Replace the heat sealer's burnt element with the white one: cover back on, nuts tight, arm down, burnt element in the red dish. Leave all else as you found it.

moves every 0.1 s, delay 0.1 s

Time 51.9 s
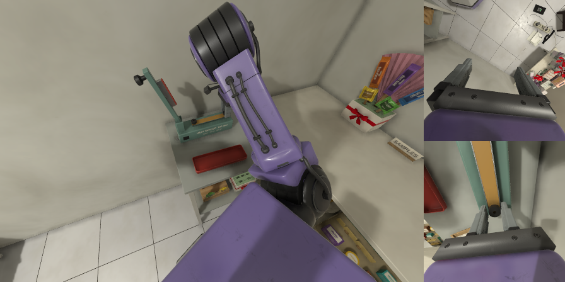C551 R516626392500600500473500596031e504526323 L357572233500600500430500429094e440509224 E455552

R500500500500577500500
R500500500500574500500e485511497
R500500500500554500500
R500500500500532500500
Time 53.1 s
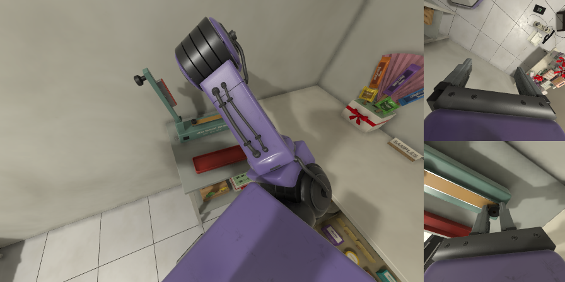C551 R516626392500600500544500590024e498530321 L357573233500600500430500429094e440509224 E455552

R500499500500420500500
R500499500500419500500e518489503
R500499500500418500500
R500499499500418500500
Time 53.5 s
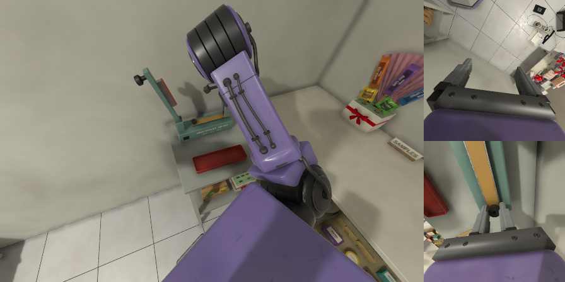C551 R516626392500600500460500592024e503527322 L357572233500600500430500429094e440509224 E455552

R500499499499418501500
R500499499499418500500e525489506
R500499499499418500500
R500499499499418500500
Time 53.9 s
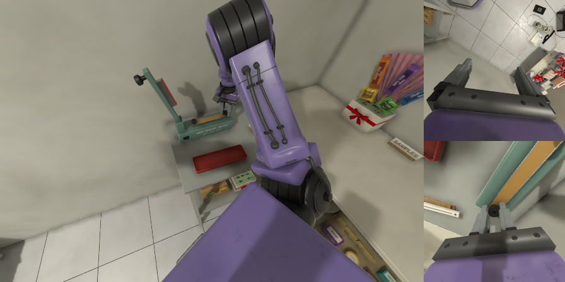C551 R516626392500600500404500527024e511523324 L357572233500600500430500429094e440509224 E455552

R500499499499419500500
R500499499499419500500
R500499499499419500500e532495507
R500499499499418500500
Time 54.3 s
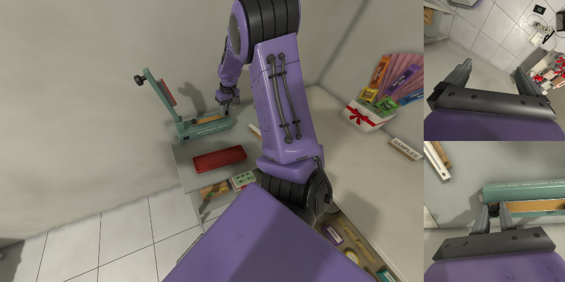C551 R516626392500600500418500443024e520520326 L357573233500600500430500429094e440509224 E455552

R500499499499418500500
R500499499499418501500
R500499499499419501500
R500499499499419501500
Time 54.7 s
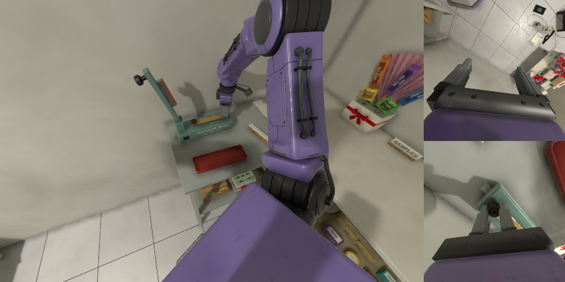C551 R516626392501600500492500400024e531519328 L357573233500600500430500429094e440509224 E455552

R500499500499419501500
R500499500499419500500
R500499500500419500500e539512508
R500499500500419500500
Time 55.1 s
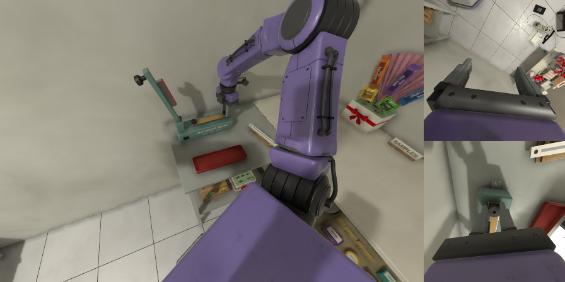C551 R516626392500600500572500430024e544521331 L357572233500600500430500429094e440509224 E455552

R500499500500418500500
R500499500500422500500
R500499500500443500500
R500499500500467500500
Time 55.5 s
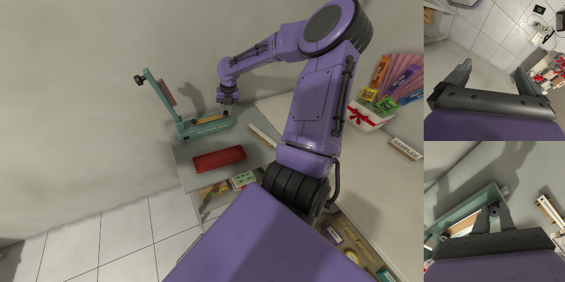C551 R516626392500600500600500509024e556526333 L357572233500600500430500429094e440509224 E455552

hold
hold
hold
hold
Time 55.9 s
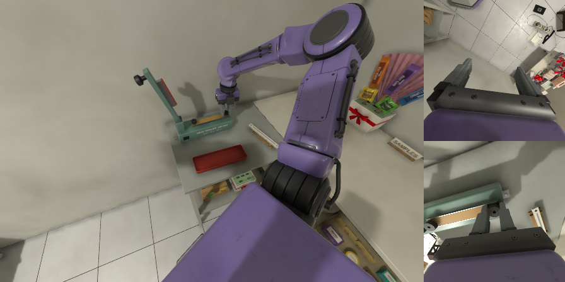C551 R516626392500600500596500528024e560528334 L357573233500600500430500429094e440509224 E455552

R500499500500525500510
R500499500500549501507
R500500499500569500500
R499500499500577500500
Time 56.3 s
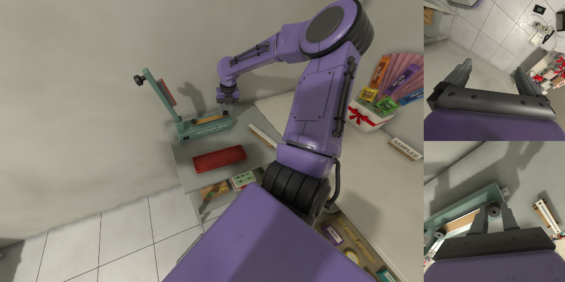C551 R516626392500600500600500500031e557527334 L357572233500600500430500429094e440509224 E455552

R500500500500580500500
R500500500500581500500
R500500500500581500500
R500500500500581500500
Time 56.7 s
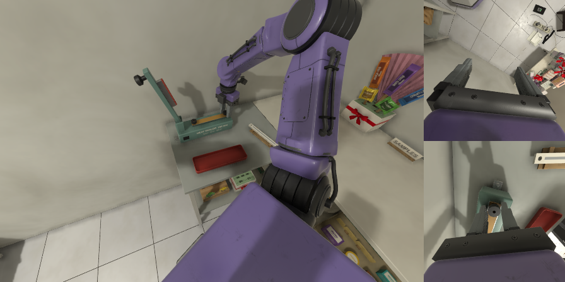C551 R516626392500600500565500424031e545521331 L357573233500600500430500429094e440509224 E455552

R500500500500581500500
R500499500500581500500
R500499500500581500500
R500499500500581500500
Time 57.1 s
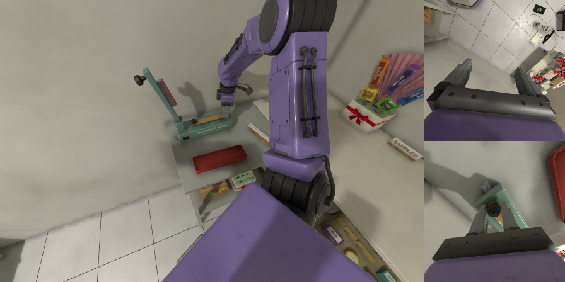C551 R516626392500600500483500402031e533519329 L357572233500600500430500429094e440509224 E455552

R500500501500581500500
R500500500500581500500e462506492
R500500500500581500500
R499500500500581500500
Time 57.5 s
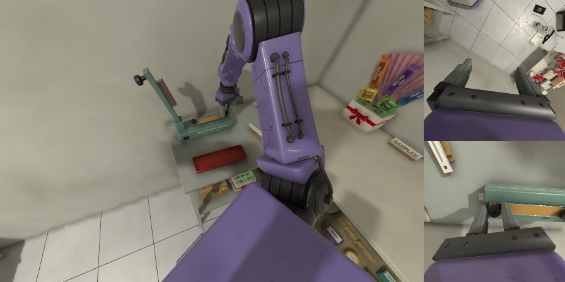C551 R516626392500600500413500451031e522520326 L357572233500600500430500429094e440509224 E455552

R499500500500581500500
R500500500500581500500
R500500500500582500500
R500500500500582500500
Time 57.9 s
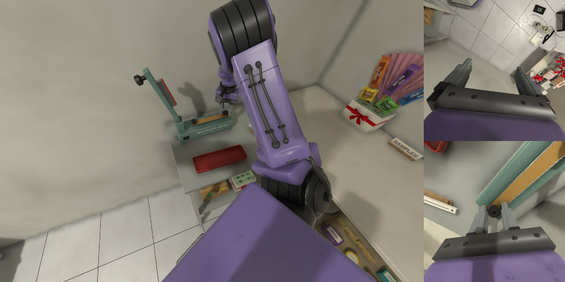C551 R516626392500600500407500536031e512522324 L357572233500600500430500429094e440509224 E455552

R500500500500582500500e475513495
R500500500500581500500
R500499500500581500500
R500499500500581500500
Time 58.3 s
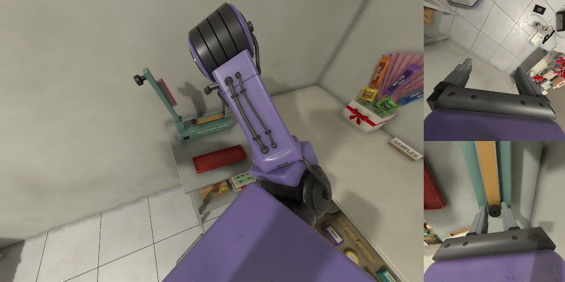C551 R516626392500600500469500595031e504526323 L357572233500600500430500429094e440509224 E455552

R500500500500581500500e482512496
R500500500500577500500
R500500500500557500500
R500500500500534500500
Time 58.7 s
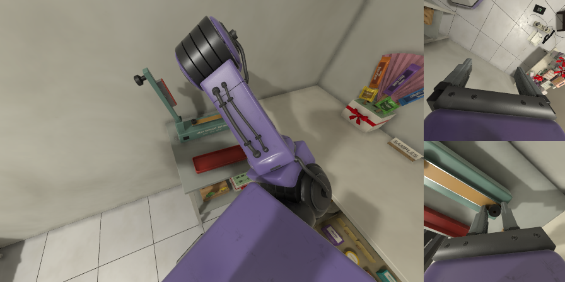C551 R516626392500600500551500586031e499530321 L357572233500600500430500429094e440509224 E455552

hold
R500500500
hold
hold
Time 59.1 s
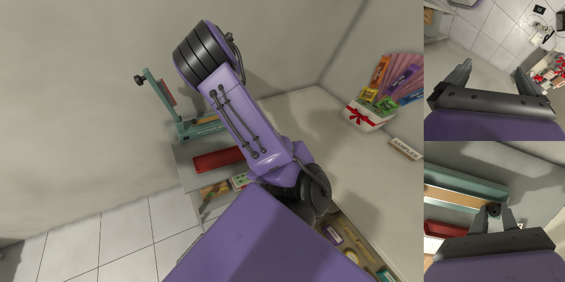C551 R516626392500600500567500574031e497531321 L357572233500600500430500429094e440509224 E455552

hold
R500500500500475500485
R500500500500450500500e507495501
R500500500500431500500
R500500500500423500500
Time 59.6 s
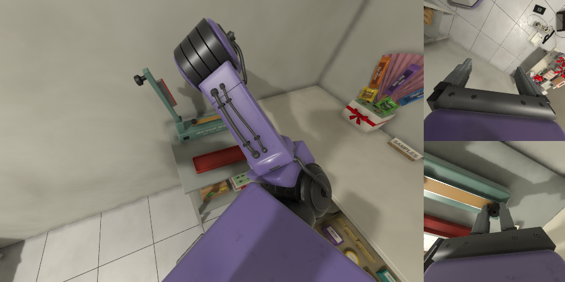C551 R516626392500600500552500586024e498530321 L357572233500600500430500429094e440509224 E455552

R500500500500420500500
R500500499500419500500e517488503
R500500499500418500500
R500500499500418500500
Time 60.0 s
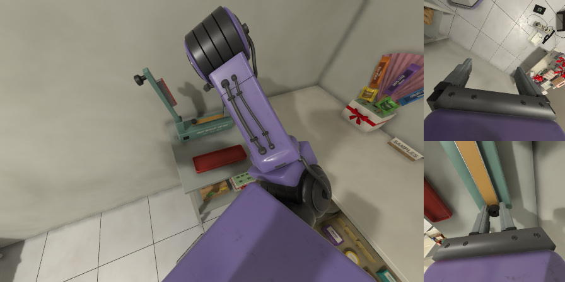C551 R516626393500600500470500596024e503527322 L357572233500600500430500429094e440509224 E455552

R500500499500418500500
R500500499499418500500e525489505
R500500499499418500500
R500500499499418500500
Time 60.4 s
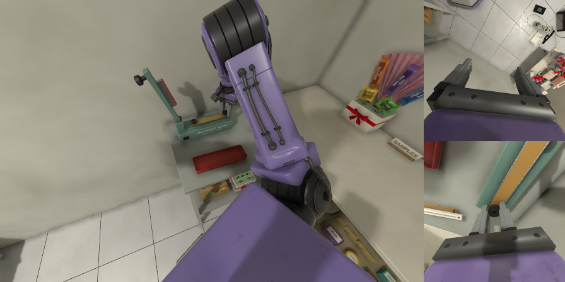C551 R516626392500600501407500538024e510523324 L357573233500600500430500429094e440509224 E455552

R500500499499419500500
R500500499499419500500e530493507
R500500499499419500500
R500500499499418500500
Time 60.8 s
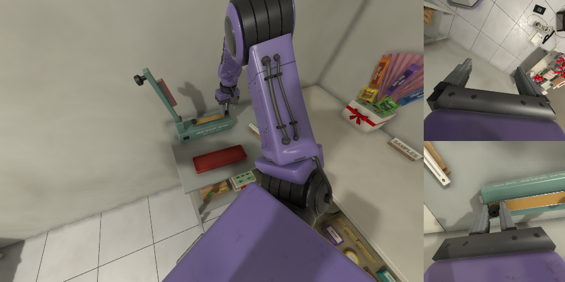C551 R516626392500600500412500453024e519520325 L357572233500600500430500429094e440509224 E455552

R500500499499418500500
R500500499499418500500
R500500499499419501500
R500500499499419501500
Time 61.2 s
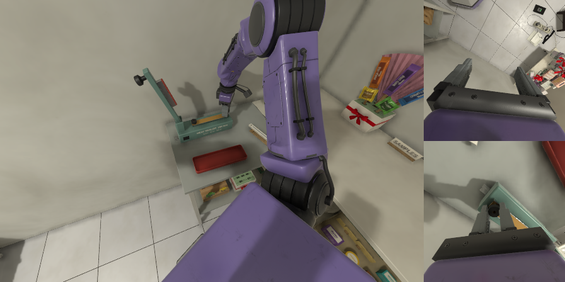C551 R516626392501600500481500402024e530519328 L357573233500600500430500429094e440509224 E455552

R500500499499419500500
R500500499499418500500e539509508
R500500499499418500500
R500500499499418500500
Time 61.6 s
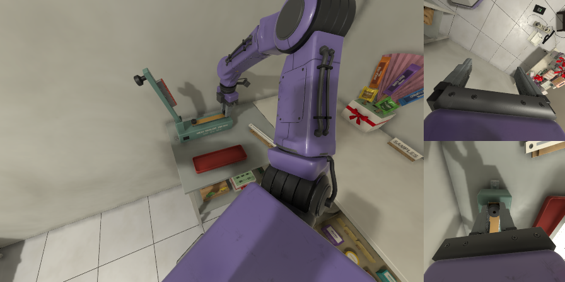C551 R516626392500600500564500423024e543520330 L357573233500600500430500429094e440509224 E455552

R500500499499419500500
R500500500500423500500
R500500500500443500500
hold
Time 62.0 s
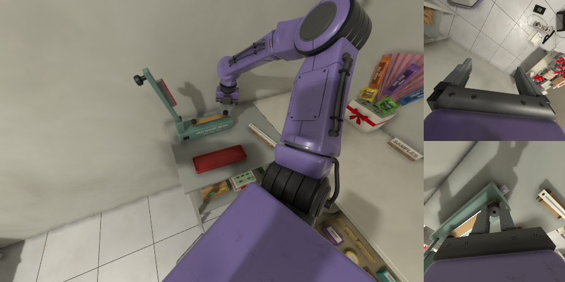C551 R516626392500600500600500499024e555525333 L357572233500600500430500429094e440509224 E455552

hold
hold
hold
hold
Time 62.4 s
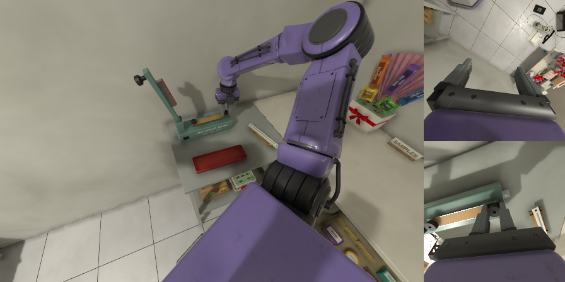C551 R516626392500600500596500528024e559528334 L357572233500600500430500429094e440509224 E455552

R500500500500524500510
R500500499500549500507
R500500499500569500500
R499499500500577500500
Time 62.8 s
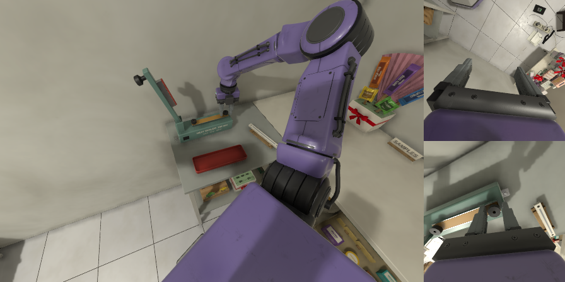C551 R516626392500600500600500509032e556526334 L357572233500600500430500429094e440509224 E455552

R499499500500580500500
R500499501500581500500
R501500501500581500500
R501500500500581500500
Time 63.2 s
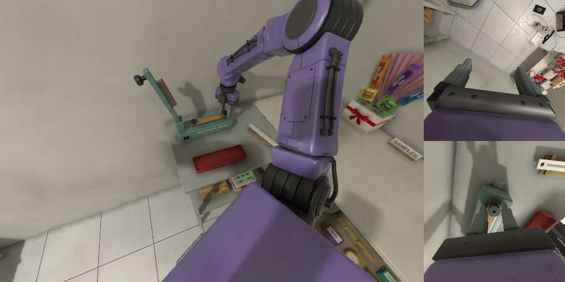C551 R516626392500600500573500431031e544521331 L357572233500600500430500429094e440509224 E455552

R500500500500581500500
R500499500500581500500
R500499500500581500500
R500500500500581500500
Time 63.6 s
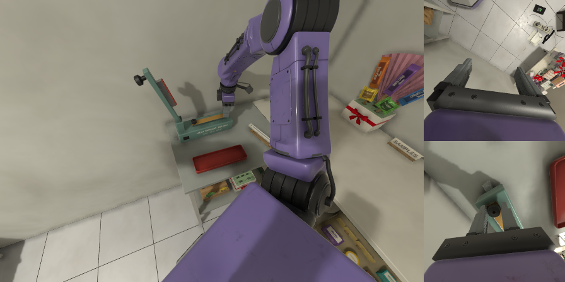C551 R516626392500600500493500400031e532519328 L357572233500600500430500429094e440509224 E455552

R499500500500581500500e461505492
R500500500500581500500
R500500500500581500500
R500500500500581500500
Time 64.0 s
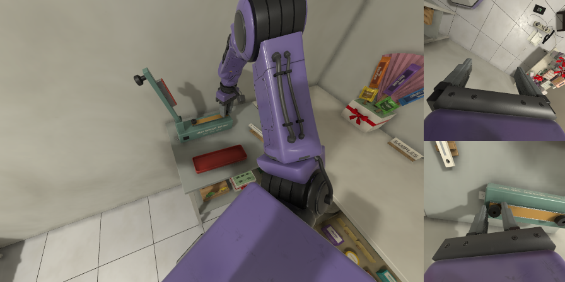C551 R516626392500600500419500442031e520520326 L357572233500600500430500429094e440509224 E455552

R500500500500581500500
R500500500500581500500
R499500500500581500500
R499499500500581500500e473513495
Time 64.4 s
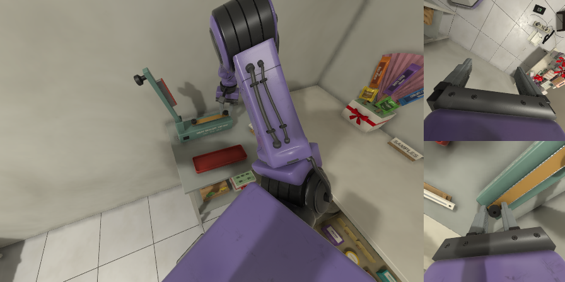C551 R516626392500600500403500526031e511522324 L357572233500600500430500429094e440509224 E455552

R500499500500582500500
R500500500500582500500
R500500500500581500500
R500500500500581500500e482512497
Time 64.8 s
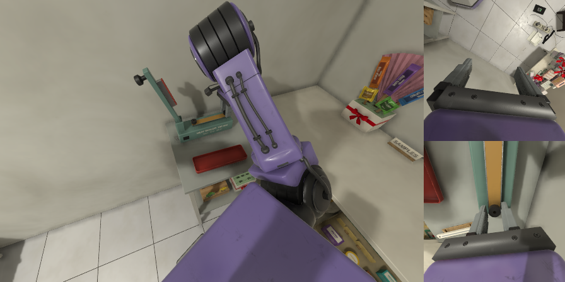C551 R516626392500600500458500591031e503526322 L357572233500600500430500429094e440509224 E455552

R500500500500581500500
R500500500500578500500
R500500500500557500500
R500500500500533500500
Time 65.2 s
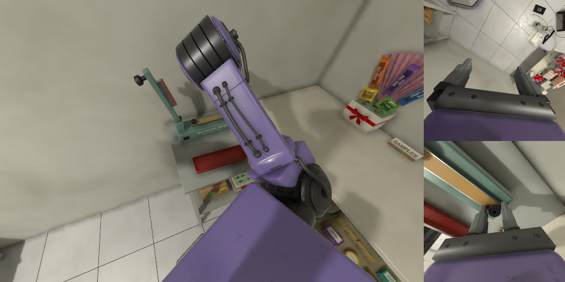C551 R516626392500600500543500590031e498530321 L357573233500600500430500429094e440509224 E455552

R500500500500514500500
hold
hold
hold
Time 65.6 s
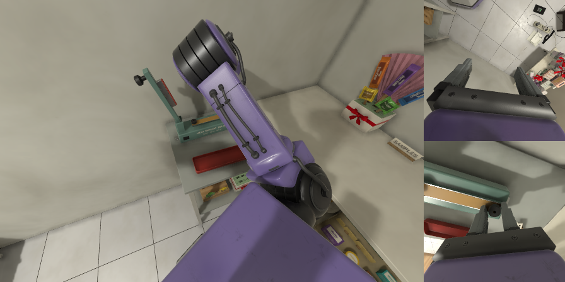C551 R516626392500600500567500574031e497531321 L357573233500600500430500429094e440509224 E455552

R500500500500475500484e501499500
R500500500500451500500
R500500500500431500500
R500500499500423500500e514490502
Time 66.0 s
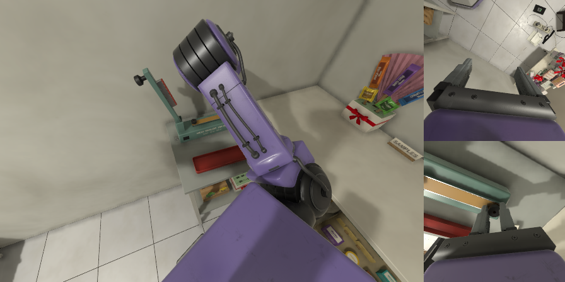C551 R516626392500600500551500586025e498530321 L357573233500600500430500429094e440509224 E455552

R500500499500420500500
R500500499500419500500
R500500500500418500500e519488504
R500500500500418500500
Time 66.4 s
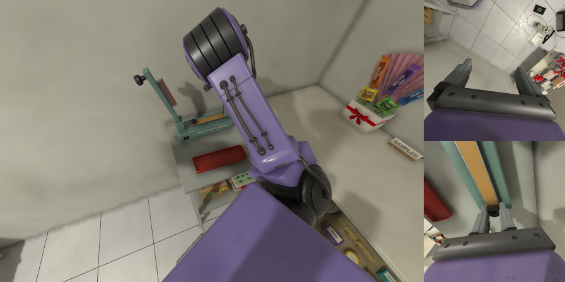C551 R516626392500600500470500596025e503527322 L357572233500600500430500429094e440509224 E455552

R500500500500418500500
R500500500500418500500e524489505
R500500500499419500500
R500500500499419500500
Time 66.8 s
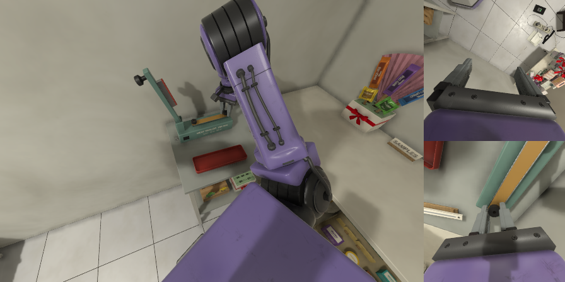C551 R516626393500600500407500537025e510523324 L357573233500600500430500429094e440509224 E455552

R500500500499419500500
R500500500500418500500e530492506
R500500500500418500500
R500500500500418500500
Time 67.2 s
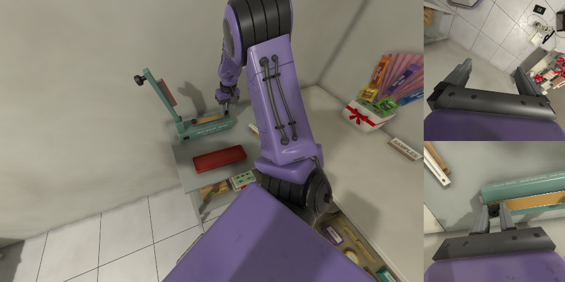C551 R516626392500600500412500453025e519520326 L357573233500600500430500429094e440509224 E455552

R500500500500419500500
R500500500500419500500
R500500500500419500500
R500500499500419500500
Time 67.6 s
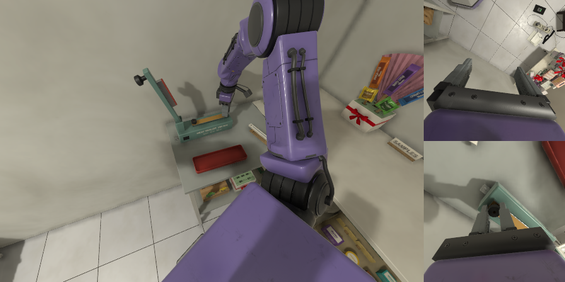C551 R516626392500600500481500402025e530519328 L357573233500600500430500429094e440509224 E455552

R500500499500418500500
R500500499499418500500e538508508
R500500499499419500500
R500500499499419500500
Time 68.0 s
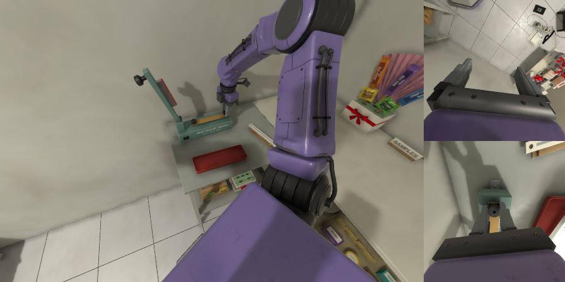C551 R516626392500600500564500423025e542520330 L357573233500600500430500429094e440509224 E455552

R500500499499419500500
R500500499500423500500
R500500500500443500500
R500500500500467500500
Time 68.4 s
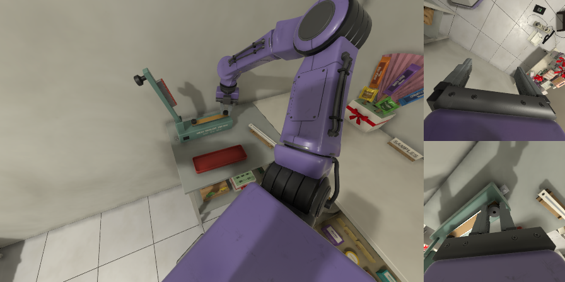C551 R516626392500600500600500499025e554525333 L357573233500600500430500429094e440509224 E455552

hold
hold
hold
hold
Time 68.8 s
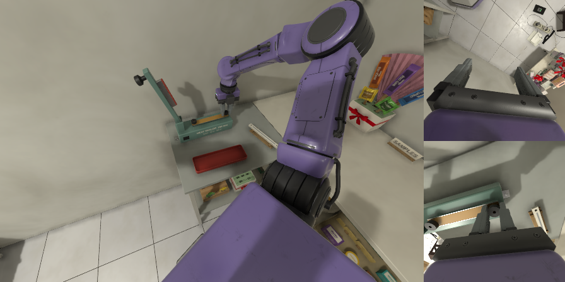C551 R516626393500600500596500528025e558527334 L357573233500600500430500429094e440509224 E455552

R500500499500522500510
R500500499500545500506
R500500499500564500500
R500499500500571500500
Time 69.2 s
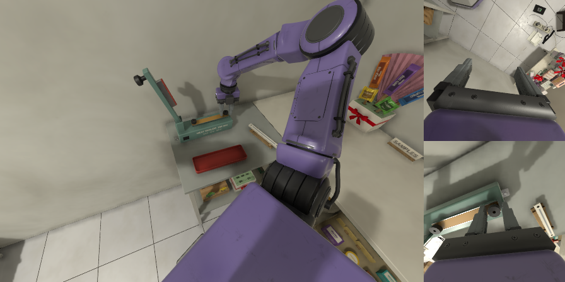C551 R516626392500600500599500511030e556526333 L357572233500600500430500429094e440509224 E455552

R499499500500574500500
R500499501500574500500
R500500501500575500500
R500500500500575500500
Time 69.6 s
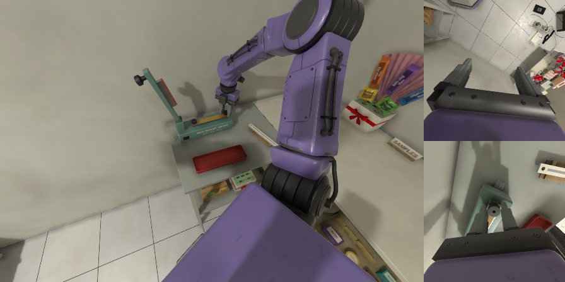C551 R516626392500600500578500437031e545521331 L357573233500600500430500429094e440509224 E455552

R500500500500575500500
R500499500500575500500
R500500500500575500500
R500500500500575500500
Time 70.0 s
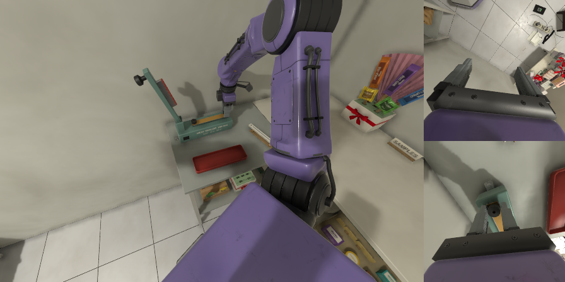C551 R516626392500600500508500400031e533519328 L357573233500600500430500429094e440509224 E455552

R500500500500575500500e463503492
R500500500500574500500
R499499500500574500500
R499499500500574500500
